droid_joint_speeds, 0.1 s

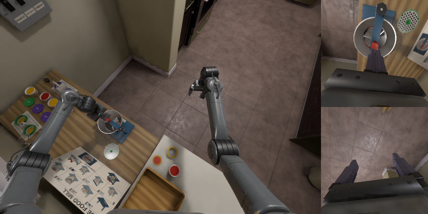R joints 32 -1 -1 63 -5 -95 7, 608 -220 315, 0 0 -100, 0 100 0, 94. L joints 22 41 -25 77 -84 -45 154, 444 380 252, 0 0 -100, -86 51 0, 3. Torso joints 773. Base. Camera 216 2 1058, 36 2 -93, 4 -100 0

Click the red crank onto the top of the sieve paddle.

[-0.01, 0.00, 0.00, 0.02, 0.00, -0.01, 0.00, 0.00, -0.10, -0.08, -0.08, -0.27, 0.47, -0.02, -0.43, 0.93, -0.001, 0.000, 0.000, 0.00]
